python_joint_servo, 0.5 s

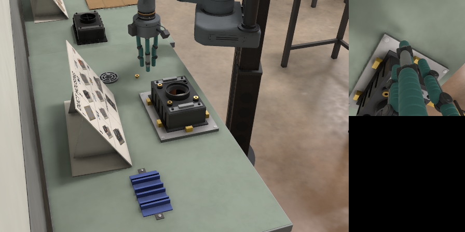R joints 14 -86 35 94 -15 59 48, 331 341 129, -1 1 -100, 13 -99 -1, 36. Torso joints 829. Base. Camera 160 1778 998, 3 -79 -61, -100 -6 2
arm.servo_j([0.246, -1.506, 0.604, 1.645, -0.264, 1.035, 0.843])
arm.gripper.move(0.036)
torso.move(0.829)
base.move(0.000, 0.000, 0.000)

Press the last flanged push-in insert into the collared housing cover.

arm.servo_j([0.472, -1.531, 0.652, 1.829, -0.199, 0.769, 0.726])
